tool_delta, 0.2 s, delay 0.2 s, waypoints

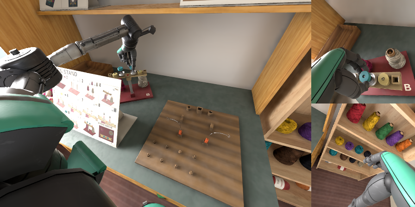R 483 74 -64, 0 100 0, 61 0 79, 96, tips 15 -12 123, 21 106 124, 4 106 125, -13 107 122, -28 104 102. L -141 293 618, 0 100 0, 57 0 -83, 18, tips 11 -31 123, 24 -64 125, 5 -65 125, -10 -43 56, -22 -42 51. Base. Head 37 38. Camera 509, -4 68 73, 100 6 0

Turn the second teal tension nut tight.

R501500501500499500500t500500500i500500500r500500500 L500500500500500497486t504473489i498514495m500515493r500500500l501500500 B500500500
